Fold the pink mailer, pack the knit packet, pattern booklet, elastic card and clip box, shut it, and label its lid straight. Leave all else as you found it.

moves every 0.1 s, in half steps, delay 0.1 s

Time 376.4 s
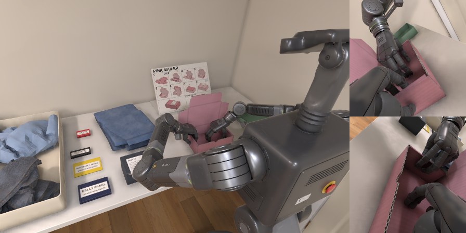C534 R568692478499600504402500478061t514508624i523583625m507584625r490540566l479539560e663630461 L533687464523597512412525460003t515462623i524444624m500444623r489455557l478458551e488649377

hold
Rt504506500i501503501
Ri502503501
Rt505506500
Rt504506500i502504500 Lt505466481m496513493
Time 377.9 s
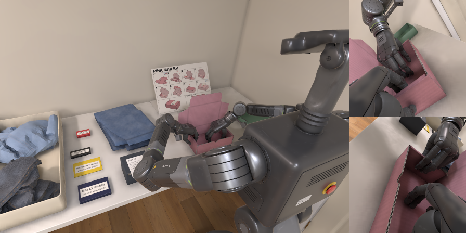C534 R568692478499600504402500478060t514510624i524585625m507584625r490540566l479539560e663631461 L533687465522597513412526460005t515464623i523444624m506444623r489455557l478458551e488649377

Ri501501500
Rt502502500i500500501 Lt502484494m500506497
Rt500501500
Ri499499500 L503502498496500498500t501489496i500504499m500504498
Rt499499500i499499500 L504502499493504497500t500497500i500501500m500501500
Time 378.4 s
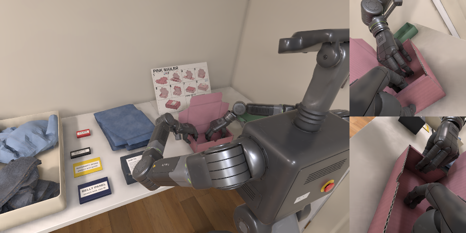C534 R568692479499600505402500478057t519512625i525586626m507584625r490540566l479539560e663630461 L532687466522597513412526460005t515463623i523443624m506442624r490456557l478458551e488649377

Rt498499500 L504502499492504499500t500501500i500499500m500499500
Rt498498500 L504502499493504500500t500501500i500498500m500498500
Rt497498500i500499500 L503500498t501501500i500498500
Rt497497500i500499500 L503500498497500502500t501502500i500497500m499497500
Rt497497500 L503496498498500504500t501508500i500493500m500493500r500501502l500501501
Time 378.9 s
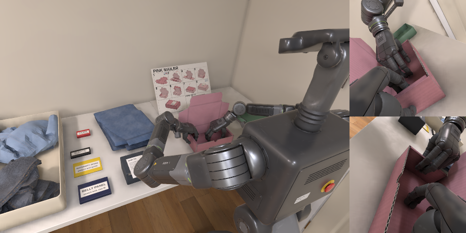C534 R568692479499600504402500478058t517512624i524585626m507584625r490540566l479539560e663630461 L533687466523597509411524461010t514465624i523441624m507440624r490456556l478458551e489648379

Rt497497500 L503488498497500507500t501516500i500486501m500487501r500504505l500500503
L503480500496500508500t500519500i500482501m500483501r500502505l500501504
Rt498498500 L503472500495500511500t500518501i500481501m500482501r500501506l500501503
Rt499498500 L504470499494500512500i501489500r500500504l501502505
Ri500500499 L504480499497500510500t500506500r500501503l501502503
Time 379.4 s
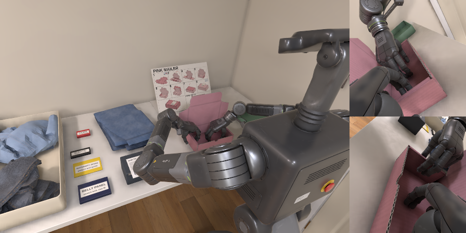C534 R568692479498600504402499478059t514510624i524584626m507584625r490540566l479539560e664630461 L533684466517598506410518460048t515485624i523421625m506422625r490459562l478459555e488646381

L502490499r500500502l501501503
Ri500501500 Li500499500r500500502l500500502
Rt501498500
hold
hold
Rt501499500
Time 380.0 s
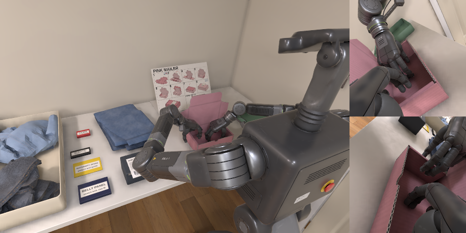C534 R568692479499600504402500478060t514509624i524584625m507584625r490540566l479539560e663630461 L533681466513599505409514460059t515490624i524416625m506416625r490459566l479461559e487644382

L499500496
Ri500501500
Rt501500500 L500498497
hold
hold
R500460503497500495500i500501500 L495464493497498507500t500501500m500499500
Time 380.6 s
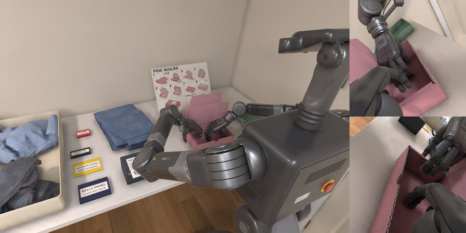C534 R568692479499600504402500478060t515509624i524584625m507584625r490540566l479539560e663630461 L533681465513599505409514460059t515490624i524416625m506416625r490459566l479461559e487644382

R500416507494498495500 L487430485493496515500t500507500i500494500m500494500
R507386510494498495500 L467414467491490519500t500512500i500488500m500488500
R527390503 L455430454491484519500t500516500i500484500m500484500
R550404499498502497500t500501500 L463456462t500516499i500487500m500484500
R571420494498506501500e570454487 L483480480498494504500
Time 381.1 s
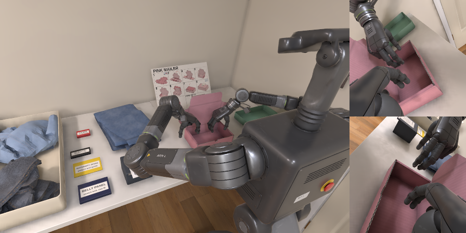C534 R571672480502600501403502477061t515509624i524585625m507584625r490540566l479539560e665623463 L527667459501600500412501453088t515505625i524401626m506402626r490459566l479461560e481638380

R593444493499516506500 Li500495499
R607464492500528510500
R617478488499536513500
R618484487499538516500 L502498499
R618486487500538517500
